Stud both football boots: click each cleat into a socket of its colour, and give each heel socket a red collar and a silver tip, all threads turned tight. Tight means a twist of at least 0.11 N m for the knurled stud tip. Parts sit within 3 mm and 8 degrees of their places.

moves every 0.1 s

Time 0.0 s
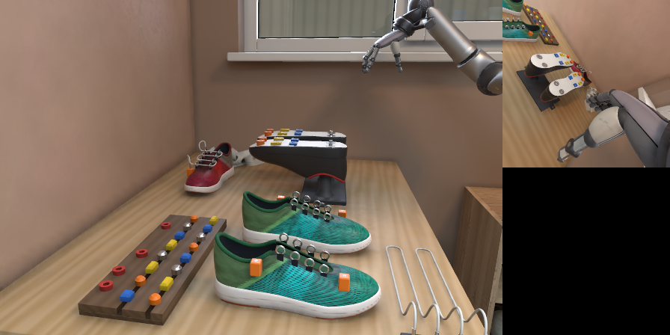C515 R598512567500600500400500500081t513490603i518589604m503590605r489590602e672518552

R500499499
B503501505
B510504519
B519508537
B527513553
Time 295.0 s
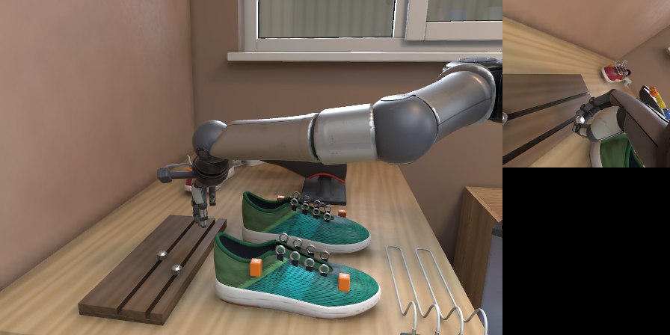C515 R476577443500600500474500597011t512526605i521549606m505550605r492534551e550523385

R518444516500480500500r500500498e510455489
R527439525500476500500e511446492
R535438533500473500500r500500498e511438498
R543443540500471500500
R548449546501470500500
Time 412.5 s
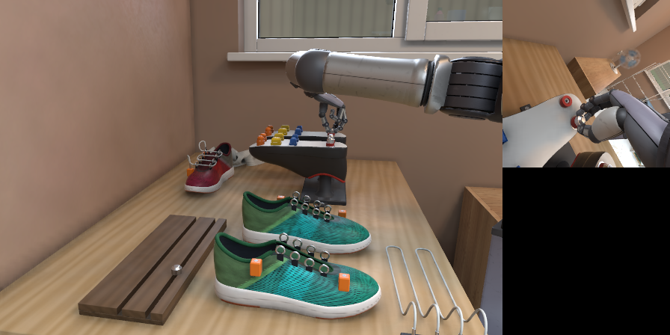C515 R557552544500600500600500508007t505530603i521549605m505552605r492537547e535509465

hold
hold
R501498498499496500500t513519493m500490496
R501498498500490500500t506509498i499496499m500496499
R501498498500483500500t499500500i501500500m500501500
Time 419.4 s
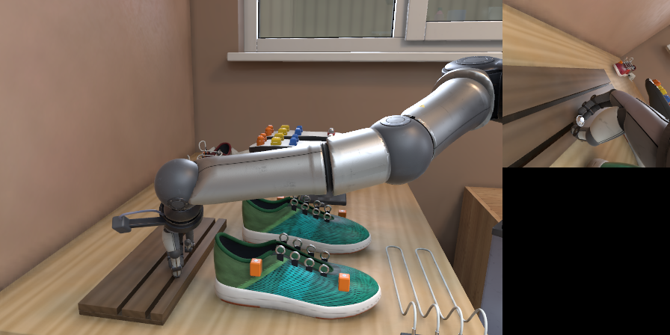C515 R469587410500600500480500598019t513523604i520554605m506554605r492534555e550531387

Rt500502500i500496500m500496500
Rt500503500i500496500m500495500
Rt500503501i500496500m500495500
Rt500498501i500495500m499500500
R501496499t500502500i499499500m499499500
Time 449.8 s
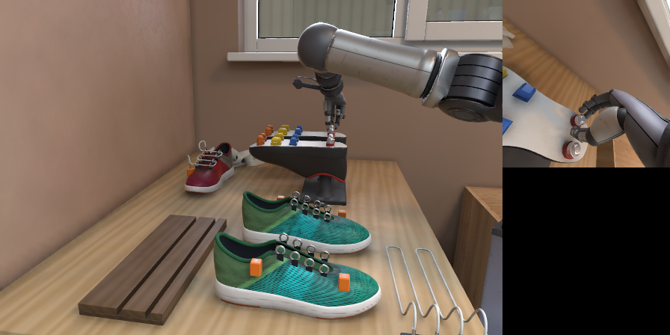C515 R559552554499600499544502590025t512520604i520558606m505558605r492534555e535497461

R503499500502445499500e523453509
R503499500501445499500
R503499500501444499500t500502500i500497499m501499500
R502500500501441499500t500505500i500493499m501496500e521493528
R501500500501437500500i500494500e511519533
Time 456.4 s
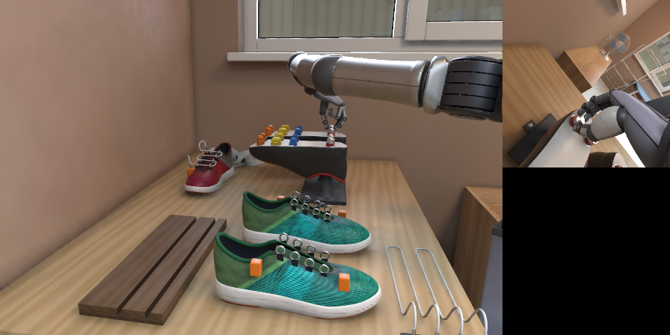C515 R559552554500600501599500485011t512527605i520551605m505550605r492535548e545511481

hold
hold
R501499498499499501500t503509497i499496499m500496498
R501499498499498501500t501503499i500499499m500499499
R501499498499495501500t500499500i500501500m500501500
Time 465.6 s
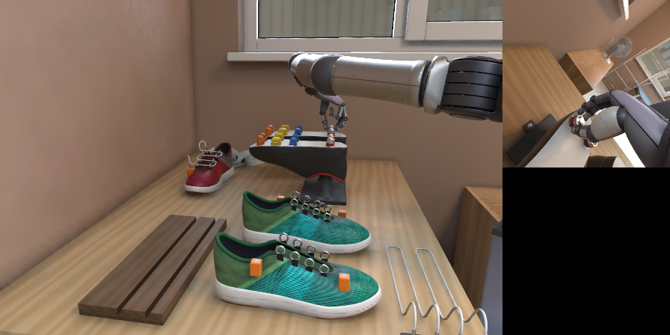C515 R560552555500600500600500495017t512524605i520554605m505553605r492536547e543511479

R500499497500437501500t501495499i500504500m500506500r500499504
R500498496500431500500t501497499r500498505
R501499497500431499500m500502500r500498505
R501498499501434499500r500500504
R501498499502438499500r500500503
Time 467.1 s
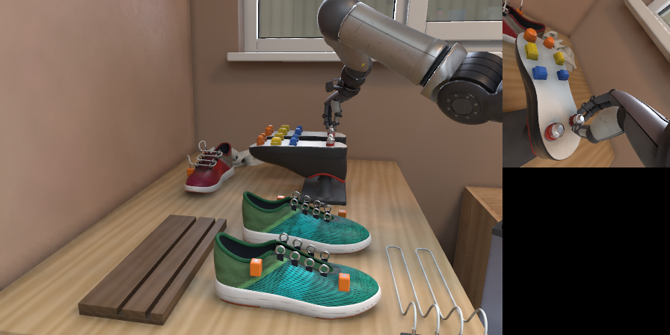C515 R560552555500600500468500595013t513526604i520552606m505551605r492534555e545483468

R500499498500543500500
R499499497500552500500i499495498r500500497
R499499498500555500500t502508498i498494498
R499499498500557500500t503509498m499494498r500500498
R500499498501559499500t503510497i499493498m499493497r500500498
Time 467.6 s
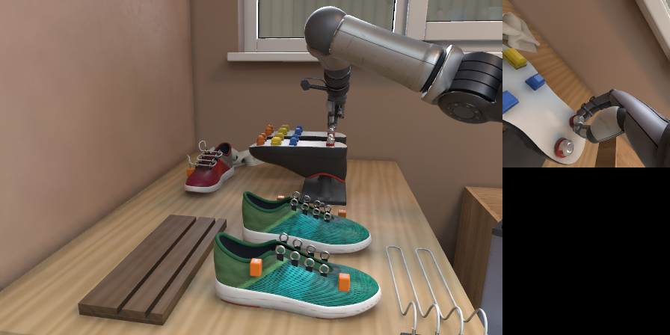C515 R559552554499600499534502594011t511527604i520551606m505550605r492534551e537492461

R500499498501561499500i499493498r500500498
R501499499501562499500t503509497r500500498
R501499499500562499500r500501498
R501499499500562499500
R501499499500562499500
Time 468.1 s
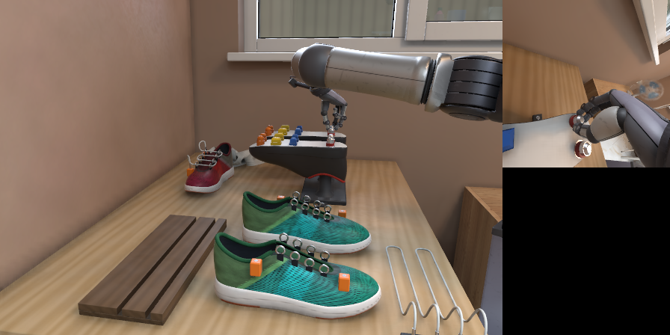C515 R559552554499600500593501535011t512527604i521550606m505550605r492535548e537507469

R501499499500557499500
R501499498500540499500t504510497r499501499
hold
hold
hold
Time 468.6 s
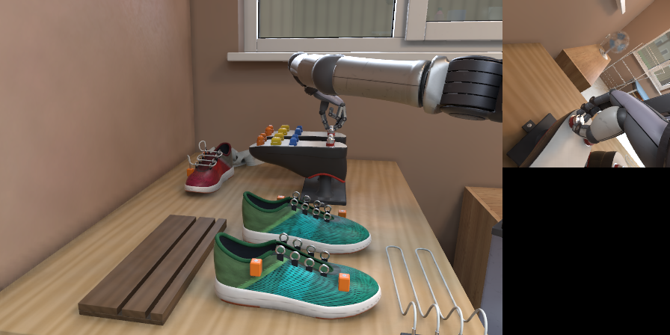C515 R559552554500600500599500484011t513526604i520550606m505549605r491536547e545511482

Rt503511497m500496499r500501500
hold
Rt501505499i499497499m500498499
R500499499500499500500t500499500i500501500m500500499r500499500
R500499499500497500500t500499500i500502500m500502500
R500499499500494500500t500498500i500503500m500503500
R500499499500482500500t500497500i500504500m500504500
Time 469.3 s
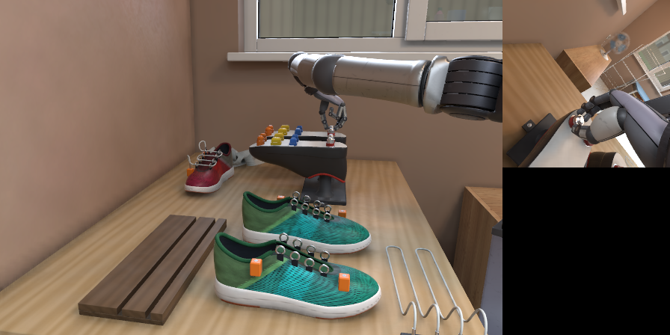C515 R559552554500600500599500487015t512524604i520552606m505551605r491535547e545511481

R500499499500465500500t500495500i500507500m500507500r500499502
R500499498500450500500i500505500r500499504
R500499497500443500500t500499500r500499505
R501499497501440500500r501499505
R501499498501440499500t500502500i499498500m501499500r501500505
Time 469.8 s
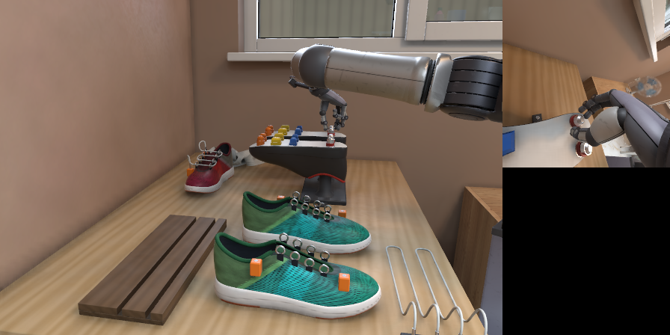C515 R559552554499600499588501548025t512520604i520558606m505558605r491534552e536505466

R501498499501440499500t500506500i499493500m501495500r500500503
R501498499501441499500t500505500
R502498500501452499500t500504500i500493499m500495500
Rt500504500i500498499m499500500
R502499499501489499500t500504500m500501500
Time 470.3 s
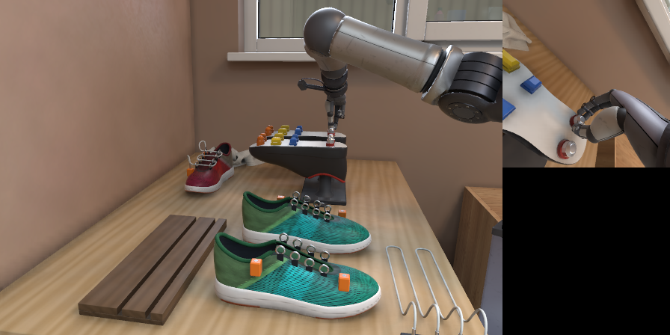C515 R559552554499600499536501593015t512526604i520552606m506553605r491534555e538490461

R501499499500500499500t500501500i500498500m500499500
R500499499500513500500t500505498i500495499m500496499r500500499
R500499499500530500500t501509497i499493498m500494498r500500497
R500499499500546500500
R501499499500556499500t501508498r500500498
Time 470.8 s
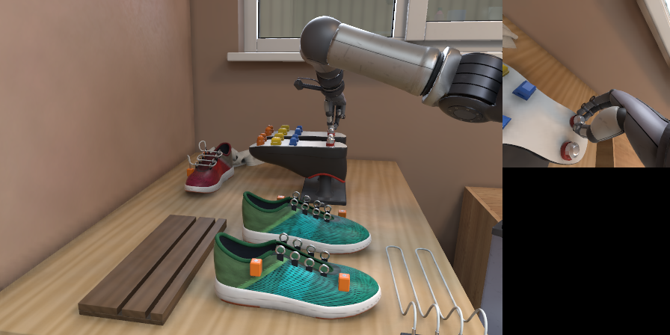C515 R559552554499600499554501584012t511527604i520551605m506552605r491534553e535496461

R501499499500561499500t502507498r500500498
R502499498501562499500t503508497m499495498r500500498
R502498498501563500500t503510497i499494498r500500498
R501498498501562500500m500494498r500500498
R501498498500553500500t504507499i499495499m500497499r500501498
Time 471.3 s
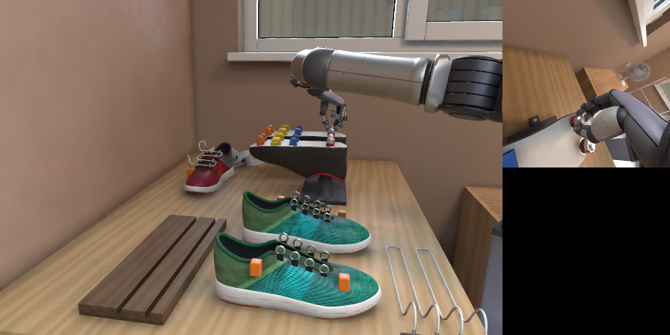C515 R559552555499600500599501514011t510527604i521550605m505551605r491534550e540508474

R502499498500535500500t505508498m500496499r500501498
Rt505510497m500495498r500501498
R501499497t506512497i499495499
Ri499495498r500501499
hold
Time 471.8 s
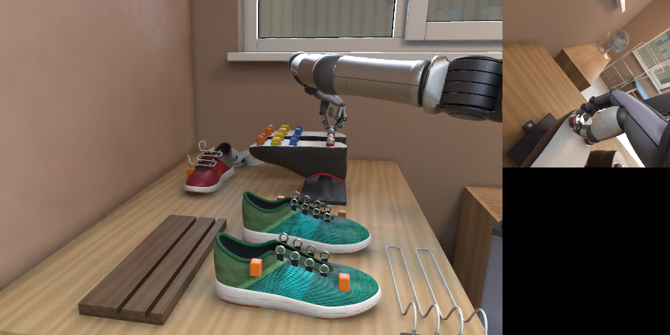C515 R559552554500600500599500484011t511527604i521550605m506550605r491536547e546511482

R501499499500500500500t504509497i498495498m500497499
R501499499500499500500t501504499i499498500m500499500
R501499499500498500500t500499500i500501500m500501500r500499500
R500499498500496500500t500498500i500502500m500502500
R500499498500492500500t501497500i500503500m500504500
R500499499500476500500t501497500i500504500m500505500
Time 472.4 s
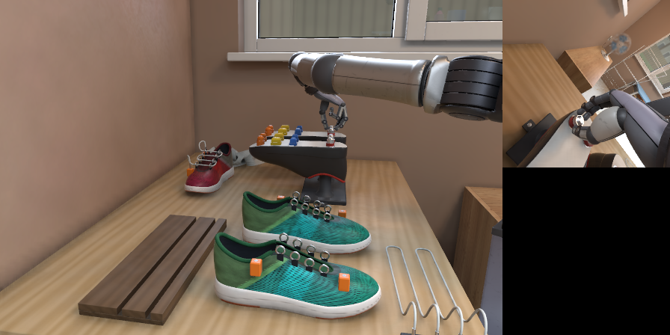C515 R559552554500600500599500487016t511524604i520552606m506553605r491535547e545510481

R500499499500457500500t501496500i500507500m500505500r500499503
R500499498500443500500t501498500i500505500r500499505
R500499497501437499500t501505500i499495500m500497500r500499508
R500499497501435499500t501507500i499494500
R501499498501437499500i500493499m500495500
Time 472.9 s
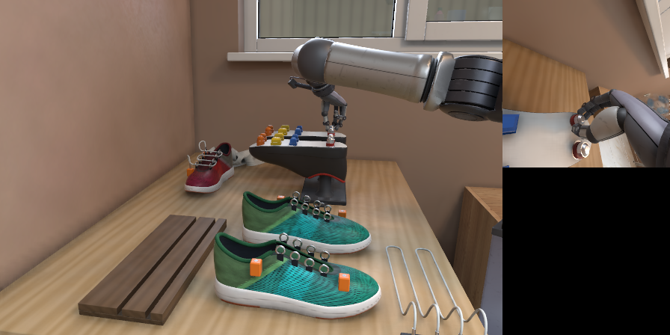C515 R559552554499600499577501564015t513526605i520553606m506554605r491534555e535504465

R502498499501453499500t500505500i500498499m500495500
Rt500502500m500501500
R501498500501491499500t501508498i499494499m499498499r500500499
Rt502517493i498490497m499494497r500500497
R501499499500502500500t502524489i498487495m499489495
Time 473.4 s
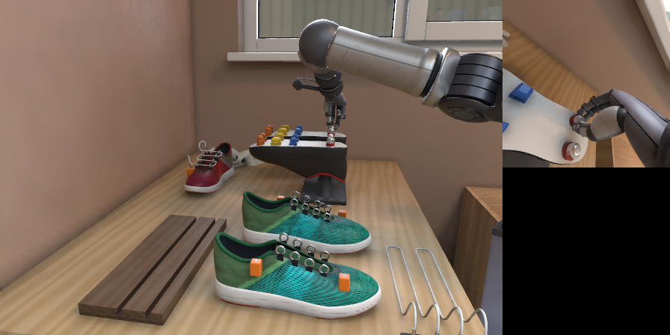C515 R559552554500600500553500585011t513528604i520552605m505551604r491534554e535496461

R501498499500503500500t502517493i499491496m500494497r500500498
R501498499500503500500t502515494i499491497m500495498r500500498
R501498499500504500500r500500498
R501498499500512500500t502516494r500500498
R501498499500521500500
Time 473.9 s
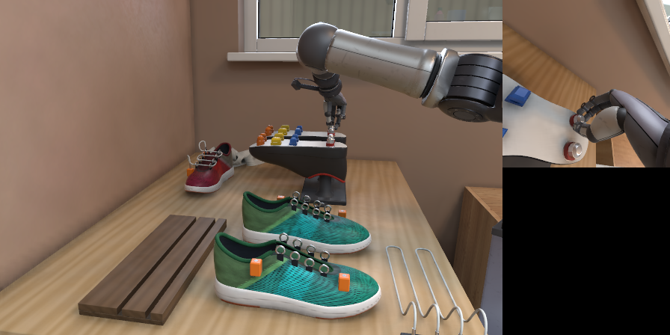C515 R559552554500600500558500581010t513528604i521551605m505551604r491534551e535497461

R501498499500529500500t502517494m500494498r500501498
R501498499500532500500r500501498
R501498499500533500500t504520492i497489496m500493496r500501498
R501498499500533500500r500501498
R502498499500534500500t507520492m500492496
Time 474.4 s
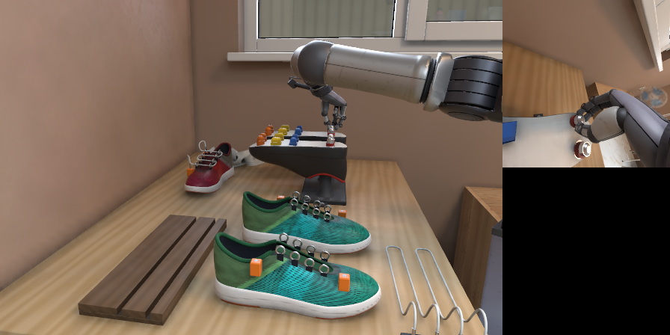C515 R559552554500600500589500546009t509529603i520550605m505551604r491535548e536505466

R502498499500534500500t508521491i497489496m500491496r500501499
R502498498501534500500t509522491
R502498498500533500500
R502498498500533500500t510522491
R501498498500532500500
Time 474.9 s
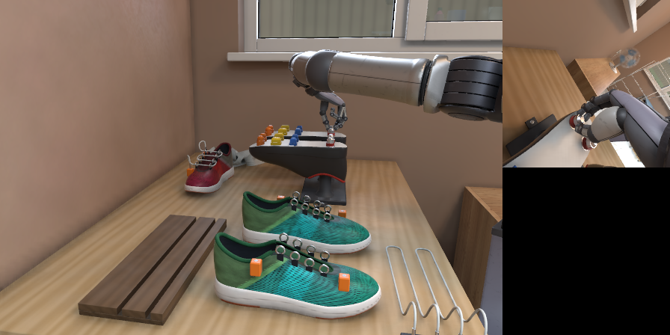C515 R559552554500600500600500500009t508529604i520550605m506550604r491536547e541509476

R501498498500524500500
R501498498500514500500t512522490
hold
hold
hold
R501499499500497501500t511518493i498490496m499495497
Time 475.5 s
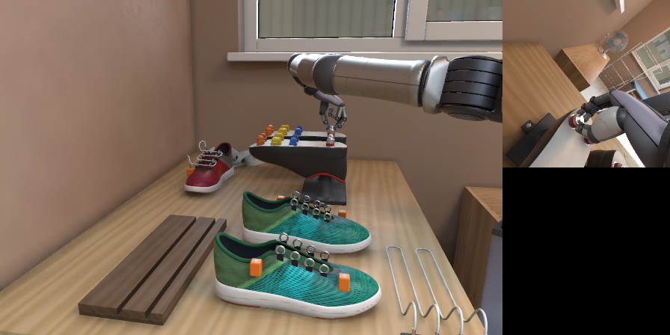C515 R559552554501600500599499483008t508529603i520551605m505549604r491536547e545511482

R501498500500494501500t504507498i499496499m500498499
R501498500500489501500t500499500i500501500m500501500
R501498500500482501500t500498500i500502500m501502500
R500499499500466501500t501498500i500503500m500504500
R500500499500450501500t501497500i500504500m500504500
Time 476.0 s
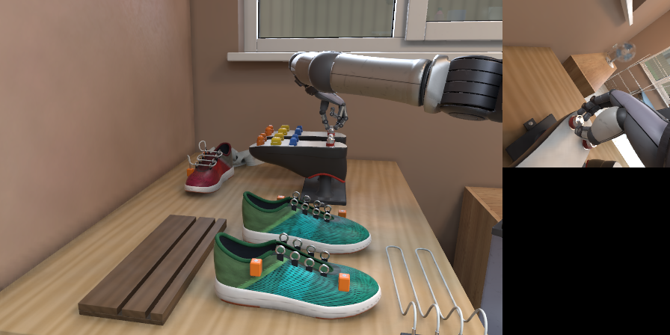C515 R559552555499600500600501502014t507526604i520553605m506552604r491536547e542509477

R500499498501437500500t503495500i500505500m500507501r500499503
R501499497501433499500t505503501i500495500m500499502r500498508
R501498498501433499500i500495500m500498501e490468467
R501498499501437499500i500494500m500496501
R502498499501452499500t501505500i500499499m500495500
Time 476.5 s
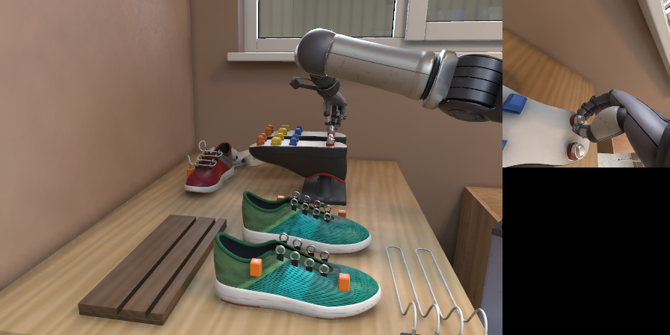C515 R559552554499600499560502580014t512527605i520553606m505553605r491534555e535498461

Rt501502499i500497499m500499499
Rt501511496i499493498m500495497r500500499
R501499499501498499500t501518493i498489497m499493496r500500497
R500499499501501499500i498490497
R501498499500503500500r500500498
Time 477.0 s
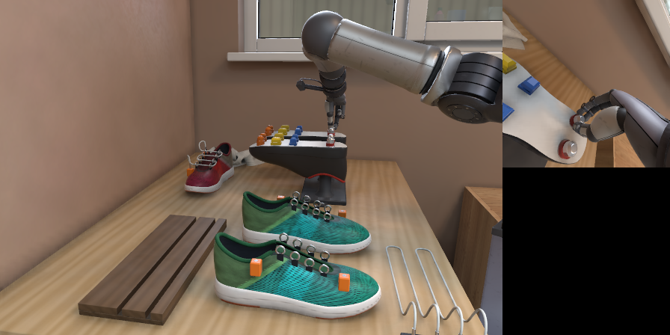C515 R559552554500600500540500592010t513528604i520551606m505551604r491534553e537492460

R501498499500503500500r500500498
R501498499500503500500r500500498
R501498499500509500500m500495498r500500498
R501499499500518500500
R501499499500526500500t501516494r500501498
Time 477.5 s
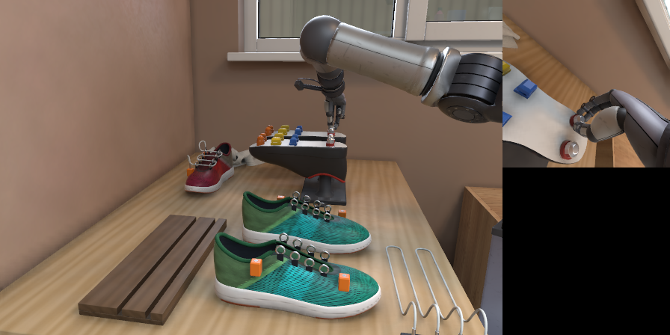C515 R559552554500600500548500588010t512528604i521551606m505551604r491534550e536495460

R501499499500530500500
R502498499500531500500t502518493i498490496m500494497r500501498
R502498499500532500500t504519493i498489496m500492497
R502498499500532500500t506521492i497489496r500501499
R502498498500532500500t507522491i497489496m500490496r500501499
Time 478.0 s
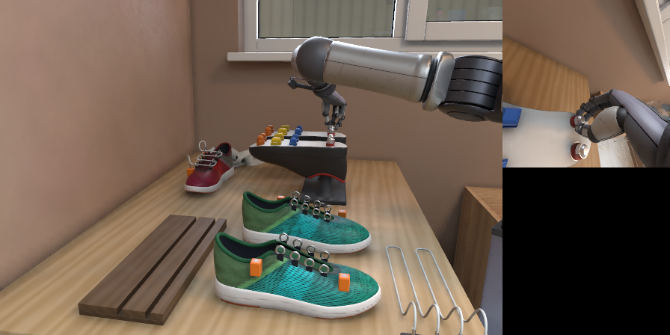C515 R559552554500600500581500559009t508529604i521549605m505551605r491536547e535504464

R502498498500531500500t508522491
R502498498500531500500t509522491
R502498498500531500500t511522491
R502498498500532500500
R502498498500525500500
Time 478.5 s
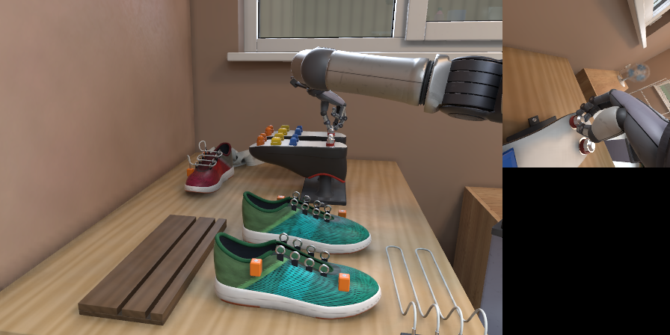C515 R559552554500600500598500519007t506530603i521549605m505550604r491536547e539508473

Rt513522491i496488495m500492496
hold
Rt515522491m500494497
hold
hold
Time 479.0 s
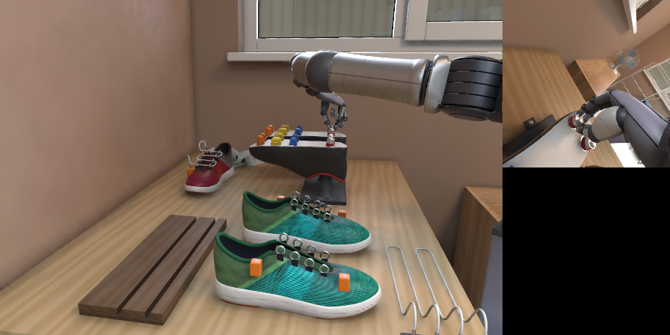C515 R560552554501600500600499506007t506530603i520550605m506548604r491536547e541509476

R500499500500495501500t511515495i498491497m499497498
R500499501500490501500t502504499i500498499m499500500
R500499501500482501500t499499500i500501500m500502501
R500499500500477500500t499498500i500502500m501504501
R500499500500476500500t500497500i500503500m501505500
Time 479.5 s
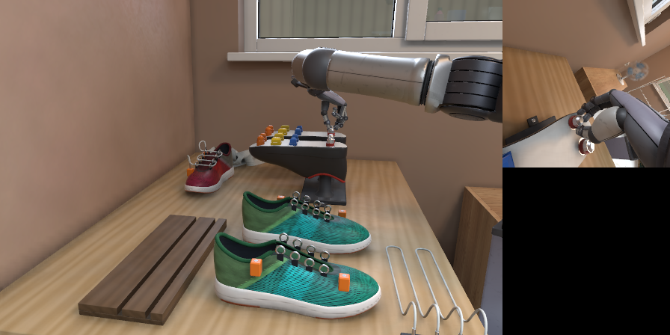C515 R560552554500600500597500525012t505527604i520552606m505550604r491536547e539508472

R500499499500479500500t502495500i500505500m501506500r500500501
R500499499500486500500t505492500i500506500m500508501r500499504
Rt505494501i500505500m500506501r500499504
Rt504497501r500499504
Rt503499501r500499504
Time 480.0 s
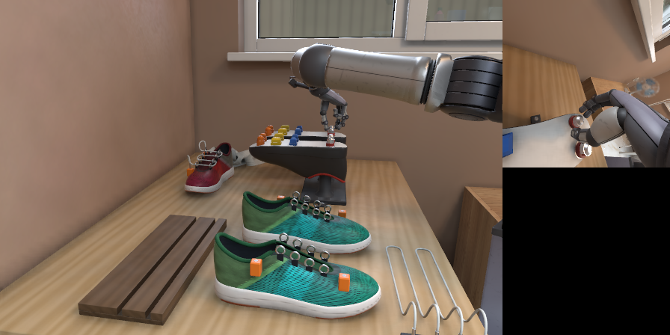C515 R559552554500600500592500540027t511519605i520559606m506559605r491535552e536506468

Rt502500500r500499504
hold
R500498498
R500495498
R500491499r500500501
R501486499
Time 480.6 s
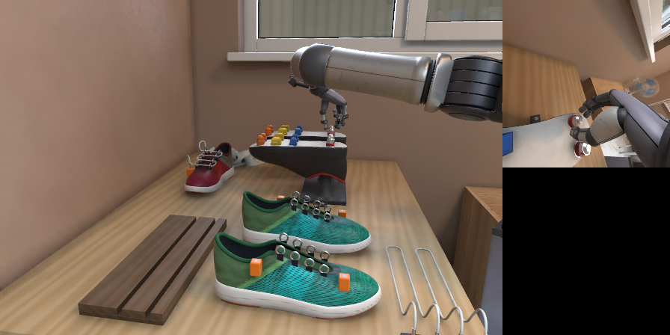C515 R559551554500600500592500540027t512519604i520559606m506559605r491534555e536506468

R502477497t501492500i500508500m499509500
R503465492t501484500i500517500m499517500
R504456486t500485500
R506454479m500508500
R506458476
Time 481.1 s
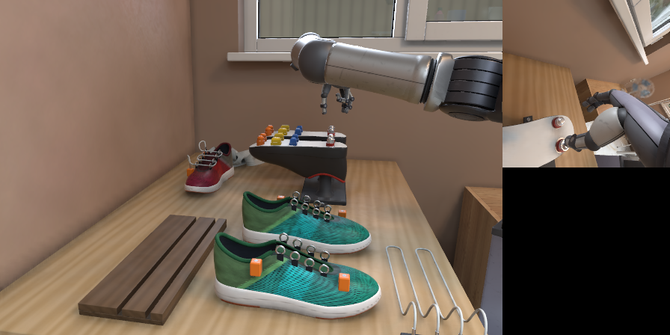C515 R561538551500600500592500540058t512504605i520575606m505575605r491534556e536503465

R507463477
R505473482
R503484489
hold
hold
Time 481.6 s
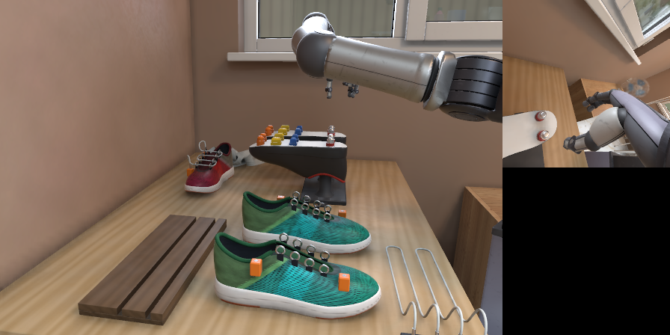C515 R562528545500600500592500540060t512503605i520576606m505575605r491534556e534500461

hold
hold
hold
hold
hold
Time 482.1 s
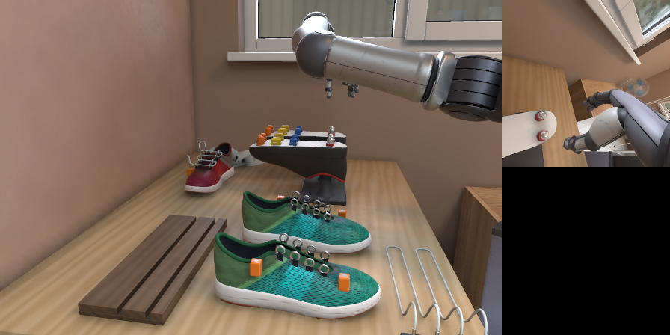C515 R562528545500600500592500540060t512503605i520576606m505575605r491534556e534500461

hold
hold
